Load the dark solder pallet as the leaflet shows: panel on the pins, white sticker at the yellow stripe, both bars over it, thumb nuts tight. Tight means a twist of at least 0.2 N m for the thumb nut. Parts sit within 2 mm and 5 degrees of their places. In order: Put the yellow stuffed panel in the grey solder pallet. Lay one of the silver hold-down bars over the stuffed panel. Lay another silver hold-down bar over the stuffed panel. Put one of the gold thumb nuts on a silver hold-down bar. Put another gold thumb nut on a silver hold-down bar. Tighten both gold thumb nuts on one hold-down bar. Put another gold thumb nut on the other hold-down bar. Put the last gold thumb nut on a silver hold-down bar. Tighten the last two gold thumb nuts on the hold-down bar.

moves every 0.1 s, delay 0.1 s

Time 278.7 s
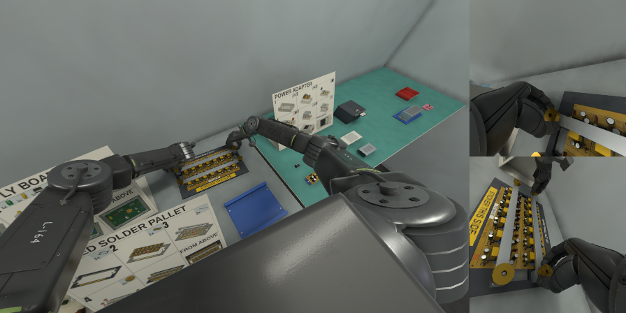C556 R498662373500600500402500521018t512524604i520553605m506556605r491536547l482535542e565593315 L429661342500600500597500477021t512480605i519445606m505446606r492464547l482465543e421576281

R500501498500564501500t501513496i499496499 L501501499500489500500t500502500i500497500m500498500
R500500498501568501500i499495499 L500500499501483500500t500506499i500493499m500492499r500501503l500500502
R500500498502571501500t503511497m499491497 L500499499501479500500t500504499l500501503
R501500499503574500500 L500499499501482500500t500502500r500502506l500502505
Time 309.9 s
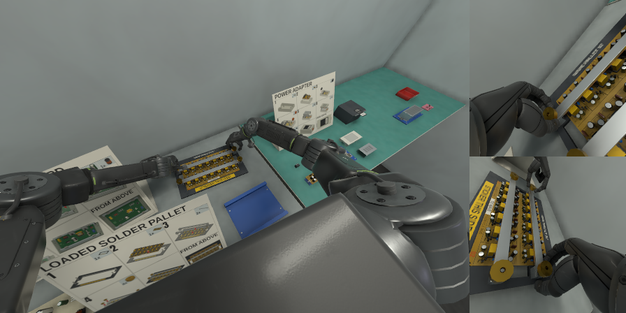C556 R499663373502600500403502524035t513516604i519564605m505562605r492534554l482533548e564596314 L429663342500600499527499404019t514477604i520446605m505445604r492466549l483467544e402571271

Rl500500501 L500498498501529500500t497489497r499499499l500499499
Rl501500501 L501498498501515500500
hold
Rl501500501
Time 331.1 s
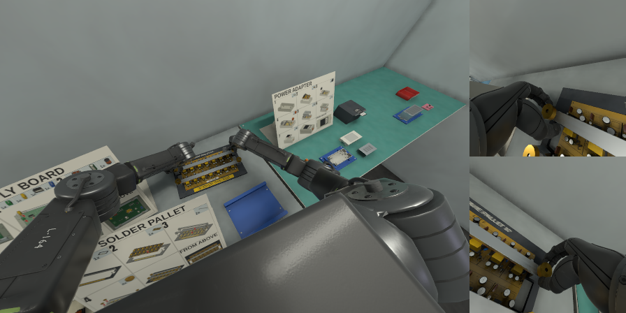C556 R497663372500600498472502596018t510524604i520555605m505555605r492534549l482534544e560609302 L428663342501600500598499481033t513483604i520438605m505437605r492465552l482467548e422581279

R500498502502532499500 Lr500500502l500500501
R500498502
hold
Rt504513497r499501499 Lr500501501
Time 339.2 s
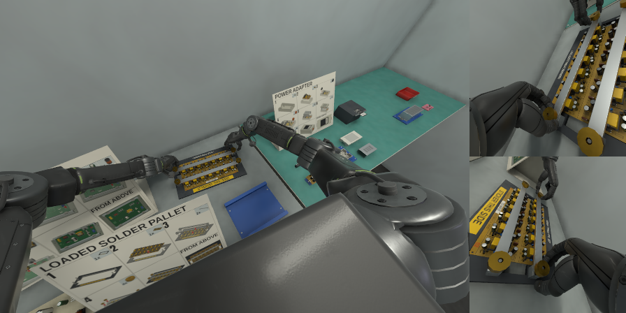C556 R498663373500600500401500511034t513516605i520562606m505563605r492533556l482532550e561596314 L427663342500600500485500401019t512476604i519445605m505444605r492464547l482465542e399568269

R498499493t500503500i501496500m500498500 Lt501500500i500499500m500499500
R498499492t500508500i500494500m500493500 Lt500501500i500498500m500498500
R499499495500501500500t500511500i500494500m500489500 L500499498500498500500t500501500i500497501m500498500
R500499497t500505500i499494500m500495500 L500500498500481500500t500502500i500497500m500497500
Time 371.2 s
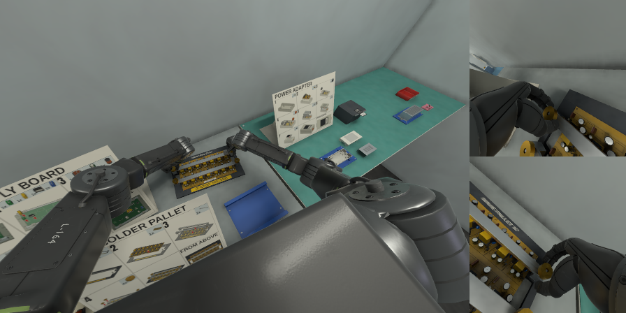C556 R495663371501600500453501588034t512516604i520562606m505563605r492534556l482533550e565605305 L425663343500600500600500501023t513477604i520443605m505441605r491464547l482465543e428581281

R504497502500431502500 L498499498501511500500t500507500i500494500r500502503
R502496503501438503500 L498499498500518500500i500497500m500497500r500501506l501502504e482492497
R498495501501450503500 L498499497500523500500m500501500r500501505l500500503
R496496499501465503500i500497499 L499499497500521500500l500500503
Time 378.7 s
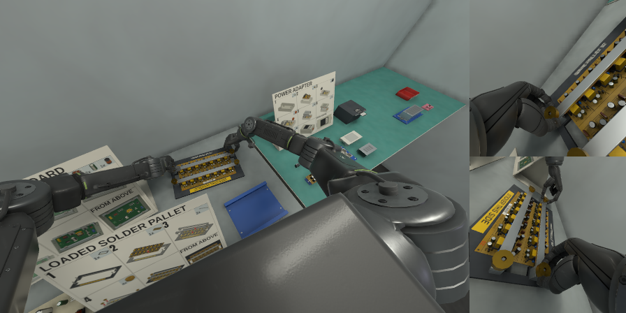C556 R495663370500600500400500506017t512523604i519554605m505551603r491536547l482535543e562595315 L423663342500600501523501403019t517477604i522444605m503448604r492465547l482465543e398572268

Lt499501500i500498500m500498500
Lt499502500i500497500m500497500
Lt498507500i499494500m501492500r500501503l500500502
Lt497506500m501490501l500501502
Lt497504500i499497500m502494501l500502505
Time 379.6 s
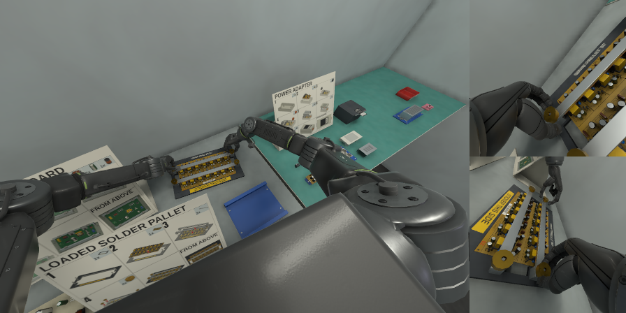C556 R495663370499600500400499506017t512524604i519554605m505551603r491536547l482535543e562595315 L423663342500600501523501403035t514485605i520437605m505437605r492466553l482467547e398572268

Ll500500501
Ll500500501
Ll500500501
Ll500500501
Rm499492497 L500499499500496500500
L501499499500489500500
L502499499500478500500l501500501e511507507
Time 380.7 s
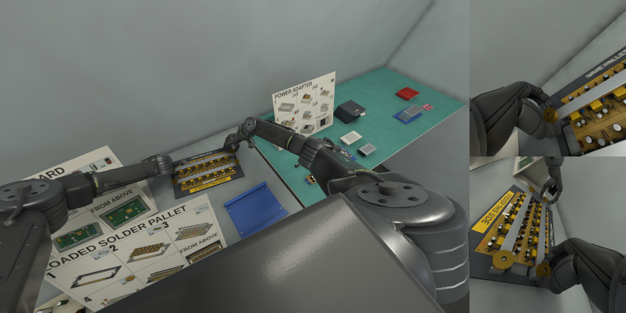C556 R495663370499600500400499506016t512524604i519554605m504551604r491536547l482535543e561595315 L424663342500600500554500416034t513484605i520437605m505438605r492466555l482467550e402575269

hold
L499500498500492501500
hold
Lt500494500i500506500m500506500
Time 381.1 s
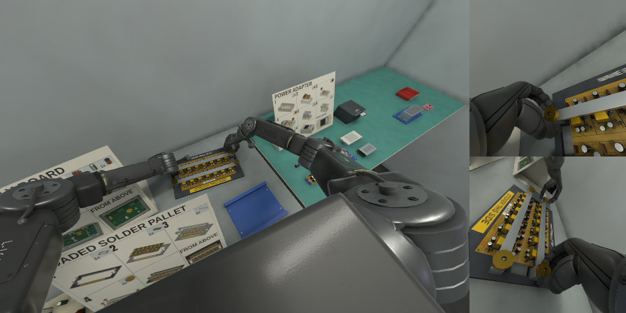C556 R495663370499600500400499506016t512524604i519554605m504551604r491536547l482535543e561595315 L424663342500600500569500428034t513484605i520437605m505438605r492466555l482467550e405577271

Lt500489500i500511500m500512500
Lm500509500
Lt501490498i499505499m500504498r500500499l500500499
Lt502475490i498511496m500510494r500500498l500500498
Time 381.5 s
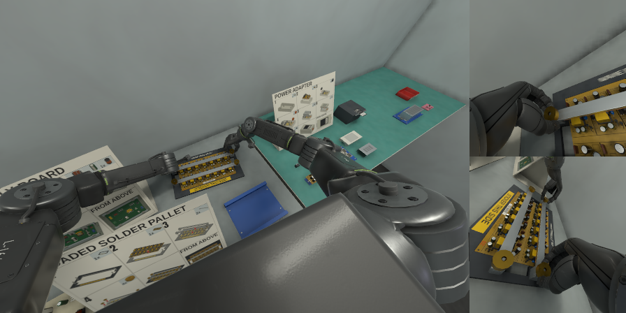C556 R495663370499600500400499506016t512524604i519554605m504551604r491536547l482535543e561595315 L424663342499600500569501428021t513478605i520444606m505445606r492466555l482467550e405578271

Lt505463480i497518492m499517490r500500497
Lt503470486i498515494m499515493l501500498
Lt502474489i499513495m500513494r500500498l501500498
Lt502471486i499515494m501514493r500500498
Lt501474489i498513496m500513495r500500498l500500498
Lr500500498l500500498
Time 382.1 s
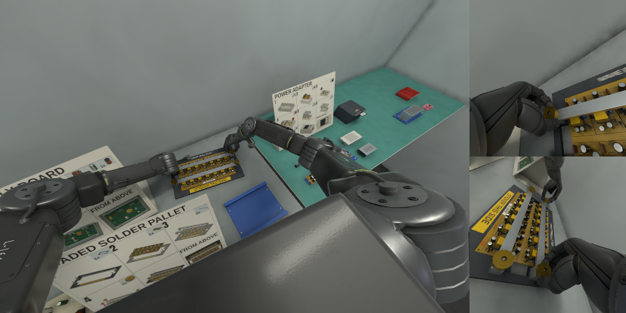C556 R495663370499600500400499506016t512524604i519554605m504551604r491536547l482535543e561595315 L424663342499600500569501428018t514475604i520445605m505445605r492467552l483467547e405578271

Lr500500498
L499499499500504500500t502471486i498515494m500514493r500500498l500500498
L498499499500511500500t503467483i498517493m500516492r500499498e495494499
L498499499500519500500t503464480i498519492m500518491l500499499
L498498499500523500500
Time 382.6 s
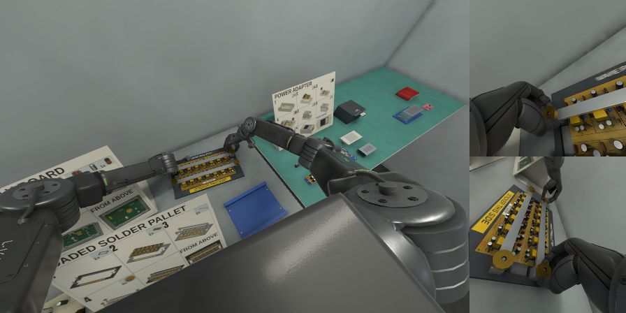C556 R495663370499600500400499506016t512524604i519554605m504551604r491536547l482535543e561595315 L424663342499600500565500424017t514475604i519445605m503445605r492466548l482467544e405577271

L499498498500526500500r500499499l500499499
L499498498500526500500t500465481
L499498499500527499500
L499498499500527499500e491490496
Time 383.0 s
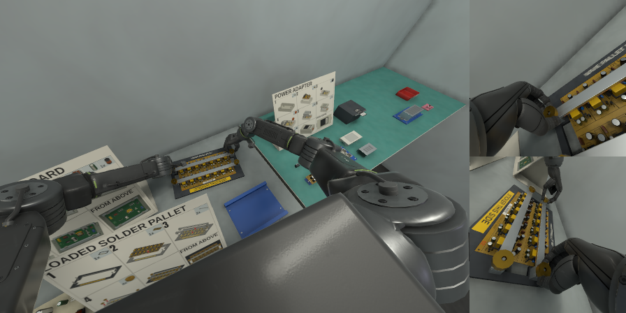C556 R495663370499600500400499506016t512524604i519554605m504551604r491536547l482535543e562595315 L424663342499600500544500410016t518474604i518444605m502447604r492465547l482466543e401575269

L500498499501523499500t495466481i499521492m502514492r499499499l500499500
hold
L500498499501508500500t492466481
hold
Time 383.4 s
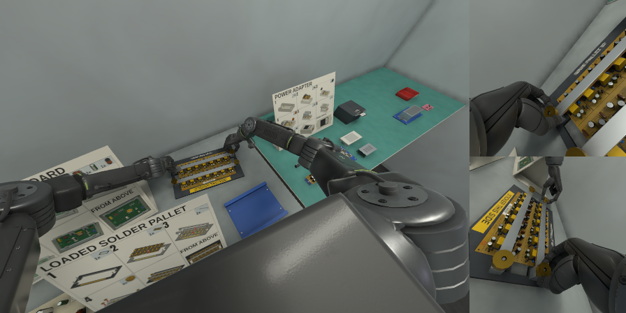C556 R495663370499600500400499506016t512524604i519554605m504551604r491536547l482535543e562595315 L424663342500600500523500403015t520474604i520444605m502448604r491464547l482465543e399573267

hold
Lt491466481i496520492m502515492
L500498498
Rt504529487i498482493 Lt495470484i496517493m503517491
Lt496486495i499508498m502508497
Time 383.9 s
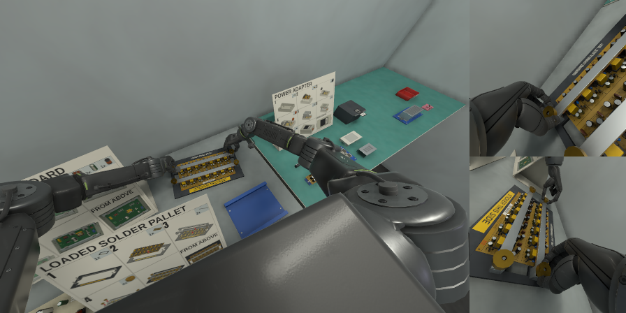C556 R495663369499600500400499506016t512524604i519555605m504551604r491536547l482535543e561595315 L424663342500600501521501402015t517473603i520445605m502446604r491464547l482465543e398573267

Lt501500500i501500500m499501500
Lt500501500i501499500m497501500
Li501499500m499500500
Lt500501499i500499499m499499499
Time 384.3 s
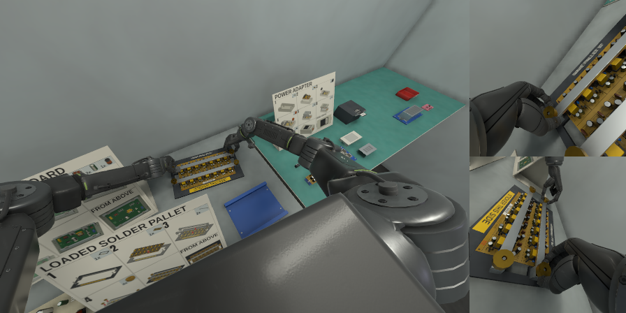C556 R495663369499600500400499506016t512524604i519555605m504551604r491536547l482535543e562595315 L424663342500600501521501402020t518475604i521443605m502444605r491464547l482465543e398573267

Lt500503499i500497499m499497499
Lt497509501i499493500m501493500r500500503l501502502
Lt496508501m503493500r500501503l500501502
Lt496505501i499497501m503497501r500502505l500502505
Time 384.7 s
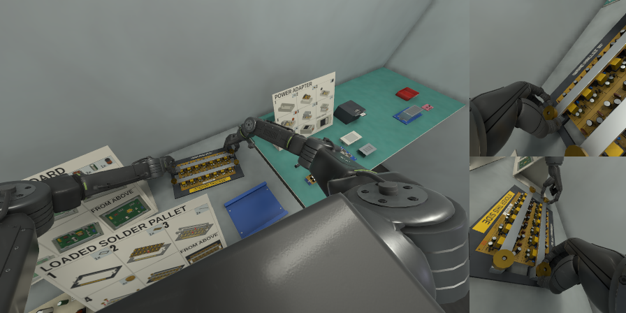C556 R495663370499600500400499506016t511524604i519555605m504551604r491536547l482535543e561595315 L424663342500600501521501402024t518477603i522440604m501441604r491464547l482465543e398573267

Lt497502500i499501500m503501500r500501503l500501503
hold
Lm501501500r500500502l501500501
hold
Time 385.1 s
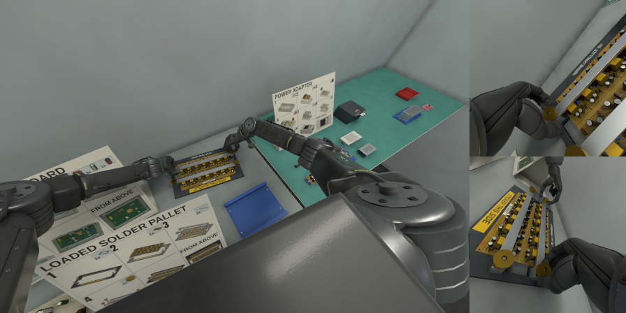C556 R495663370499600500400499506016t511524604i519555605m504551604r491536547l482535543e561595315 L424663342500600501521501402034t513484604i520437605m505438605r491466553l482467548e398573267

Lr500500502l500500501
Lr500500502l500500501
Ll500500501
Ll500500501
Ll500500501
hold
L500500499
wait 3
L500499501500492500500
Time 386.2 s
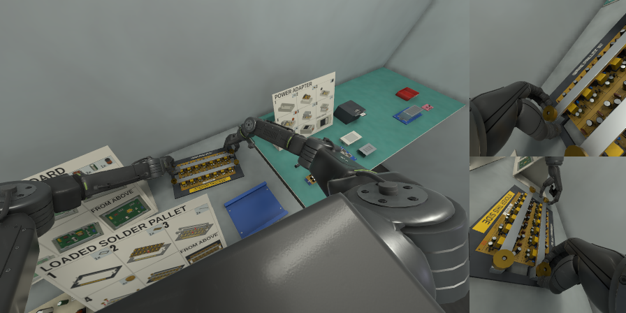C556 R495663370499600500400499506016t511524604i519555605m504551604r491536547l482535543e561595315 L424663342500600501521501402034t513484604i520437605m505438605r491466555l482467550e398573267

L500499502500484500500
L500499502500477500500e512507508
L500499501500474500500
L499499499500473500500
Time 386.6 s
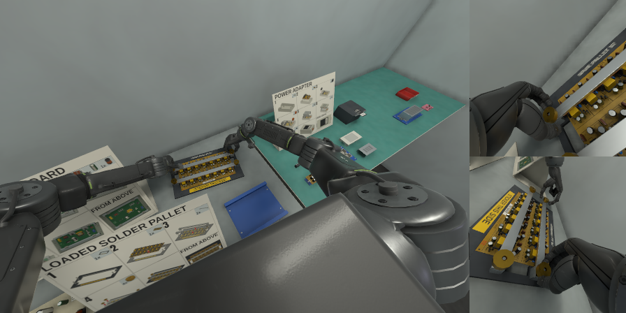C556 R495663370499600500400499506016t511524604i519555605m504551604r491536547l482535543e561595315 L424663343500600500533500406034t513484604i520437605m505438605r491466555l482467550e400574268

L498499498500475500500
Rt503529488m501491496 L498500497500481500500
hold
hold
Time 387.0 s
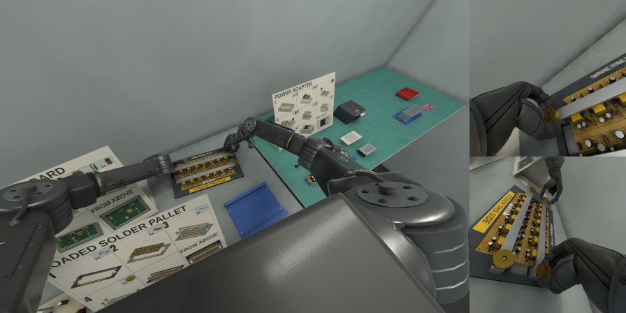C556 R495663370499600500400499506016t511524604i519555605m505551604r491536547l482535543e561595315 L423663343500600500558500419034t513484604i520437605m505438605r491466555l482467550e403576270

Lt499498500i500502500m500503500
Lt499492500i500508500m500508500
Lt500489500i500511500m500512500
Lt500489500i500511500m500505500
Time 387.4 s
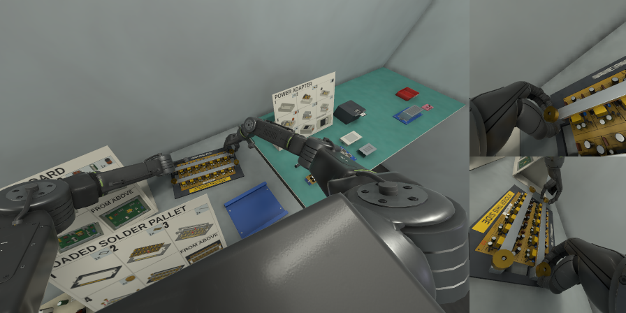C556 R495663370499600500400499507016t511524604i519555605m506551604r491536547l482535543e561595315 L423663343500600500560500420029t513482604i520440605m505441605r491466555l482467550e404577270

Lt500501500i499500500m500501500
Lt501485495i498506497m500507496r500500499l501500499
Lt503470487i497514494m499515492r500500497l501500498
Lt505462480i497520492m499520490
Ll501500498
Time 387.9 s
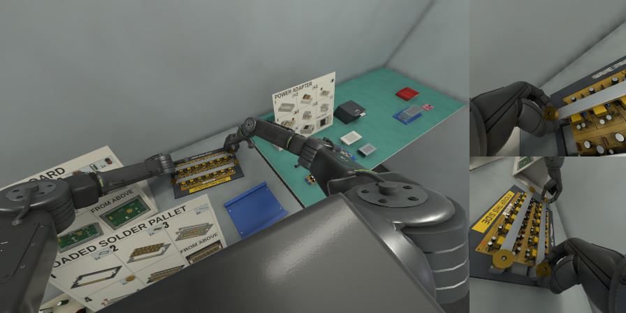C556 R495663370499600500400499507016t511524604i519555605m506551604r491536547l482535543e561595315 L423663343500600500560500420020t513477604i520445605m505445605r491466555l482467549e404577270

Lt504466483i498518493m499518491r500500498l501500498
Lt502473488i500515495m499515493r500500498
Lt502472488i499516495m500516493r500500498l500500498
Lt503468485i498517494m501518492r500500498l500500498
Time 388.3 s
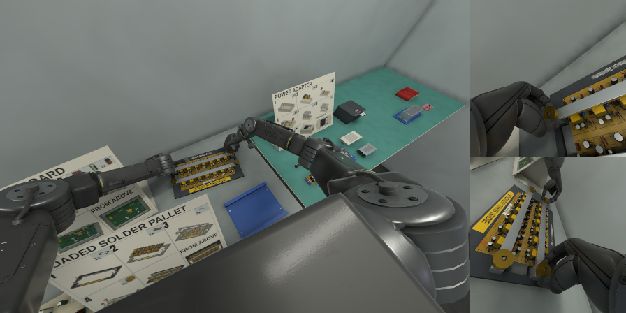C556 R495663370499600500400499507016t511524604i519555605m506552604r491536547l482535543e561595315 L423663343500600500560500420018t513476604i520445605m504446605r492466551l483467546e404577270

Lt501473489i498514496m499515494r500500498
Rt504529488m499491496 L499499499500501500500i499514495r500499498l500499498
L499499499500508500500t502469486i498516494m499517492r500499498
L499499499500516500500t502470487m500516493
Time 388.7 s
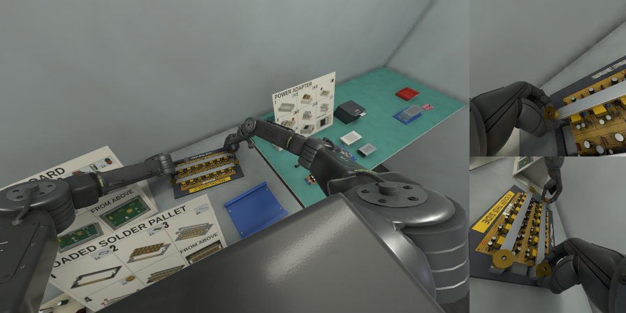C556 R495663370499600500400499507016t511524604i519555605m506552604r491536547l482535543e561595315 L423663343500600500560500420018t513476604i520446605m504446605r492466549l482466544e404577270

L499499499500522500500t502469485m501516492r500499499l500499499e491492497
L499499498500525500500t502465482i498518493m501517491
L499499499500526500500t501462479i498520492m501518490
L500499499500525500500r500499499
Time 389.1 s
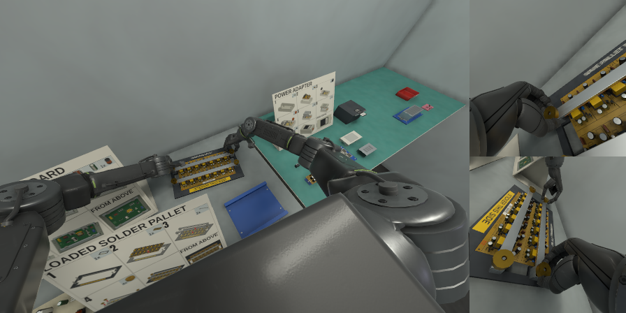C556 R495663370499600500400499507016t511524604i519555605m505552604r491536547l482535543e562595315 L423663343500600500541500409017t516476604i520445605m503448605r492465547l482465543e401575269

L501498499501519500500t502466483i496519493m503513494
Lt503467483i495523491m503504499
Lt503466481i495525489
L504499500
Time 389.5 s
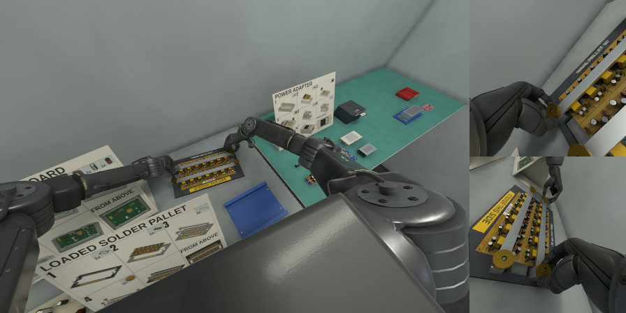C556 R496663370500600500400500507017t511524604i519554605m505551604r491536547l482535543e562595315 L422663343499600501523501403011t513473603i523443606m504456602r492464547l482465542e399573267

Lt502467482
Lt502469484i491523490m501503498
Lt501477490i492518493m500502499
Lt501492498i497506499m500501500
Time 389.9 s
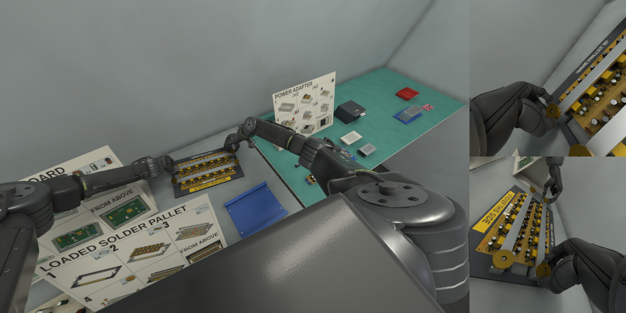C556 R496663370500600500400500507017t511524604i519554605m505551604r491536547l482535543e562595315 L422663343499600501523501403011t512473603i525444606m505455602r492464547l482465542e398573267

Lt500501500i502500500m499500500
Lt500501500i502499500m500499500
Lt500501500i502499500m500498500
Lt500501499i501498499m500497500
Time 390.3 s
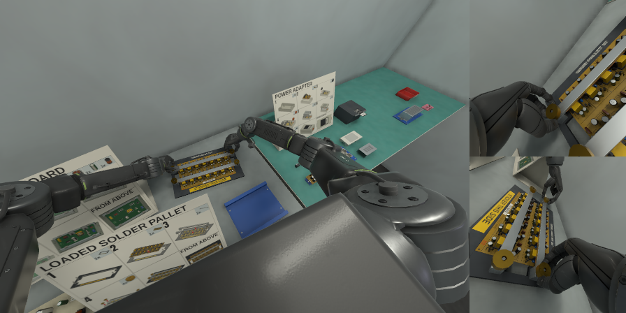C556 R495663370500600500400500507017t511524604i519554605m505551604r491536547l482535543e562595315 L422663343499600501522501403015t512476604i526442606m504454602r492464547l482465542e398573267

Lt500505500i500495499m500491501r500501501l500500501
Lt500508500i497493499m501483502l500501503
Lt500507501i497496500m501481503r500500504l500502505
Li496500501m502485502r500501503l500501503
Li496501501m501497501r500501506
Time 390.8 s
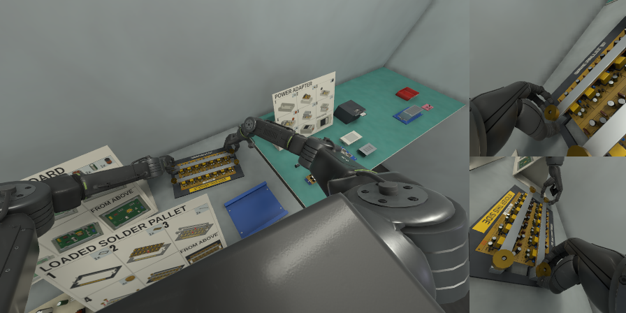C556 R495663370500600500400500507017t511524604i519554605m505551604r491536547l482535543e562595315 L423663343500600501522501402030t512482604i525436605m504442604r492465548l482466544e399573267

Li497501500m501503500l501500501
Lr500500504
Ll500500501
Ll500500501
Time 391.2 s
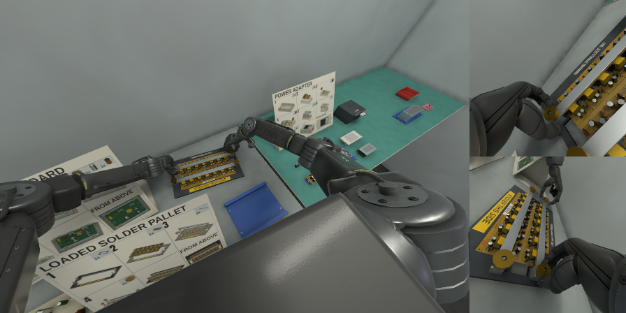C556 R495663370499600500400499507016t511524604i519554605m505551604r491536547l482535543e562595315 L423663343500600501522501402035t512484604i520437605m506437605r492466554l482467547e398573267

Ll500500501
Ll500500501
L500498499t501501500i500499500m500499500l500500501
L500492499l500500501
L500484498
L502479495500497500500l500500501e494485500
L503479490500493500500
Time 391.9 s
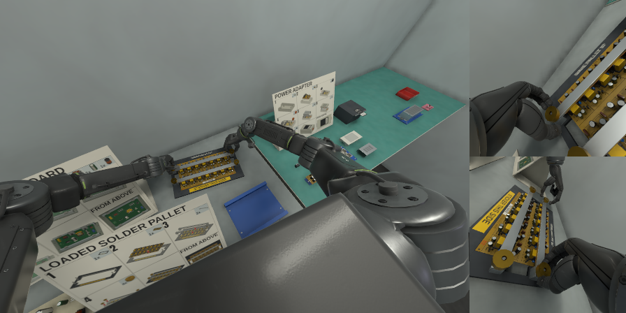C556 R495663370499600500400499507016t511524604i519554605m505551604r491536547l482535543e562595315 L423661343500600501522501402036t513485604i520436605m506436605r492466555l482467549e398572267

L506485482499487500500
L508492475499482500500
L510496471500479500500
L510499470500478500500
